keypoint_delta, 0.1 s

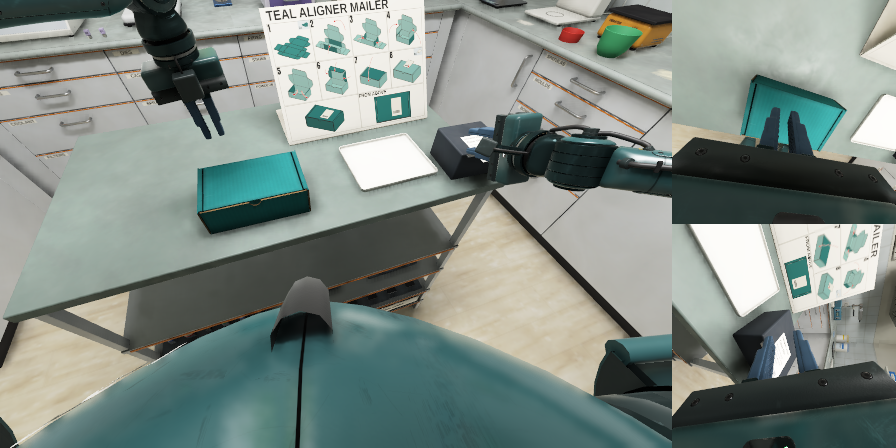R 281 325 465, -20 45 87, -9 -89 44, 27. L -230 286 448, 6 100 3, 92 -6 39, 13. Base. Head -5 52. Camera 1322, 0 79 62, 100 0 0

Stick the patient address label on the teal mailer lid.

R500500500 L500500500499500500499500500 B491499456 E500500
